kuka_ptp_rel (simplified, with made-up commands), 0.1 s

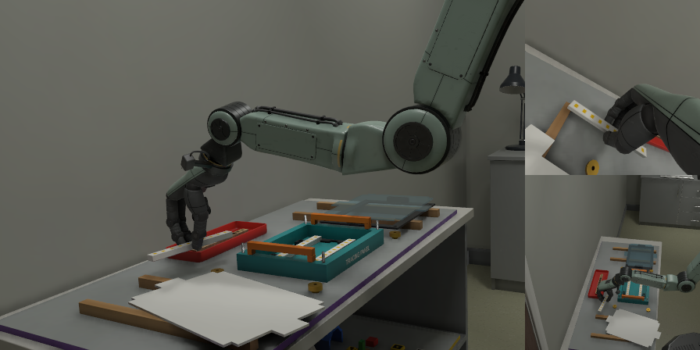R joints 18 17 85 -10 -65 17, 671 -192 80, 0 0 -100, 84 -54 0, 13, tips 19 40 148, 31 72 150, 8 72 149, -14 51 67. Torso joints 722. Base. Camera 270 879 370, 22 -96 -15, -97 -22 -6

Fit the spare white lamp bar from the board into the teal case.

PTP_REL {A1 0.49, A2 -0.24, A3 2.02, A4 0.72, A5 -1.59, A6 -1.35}
GRIP(0.4)
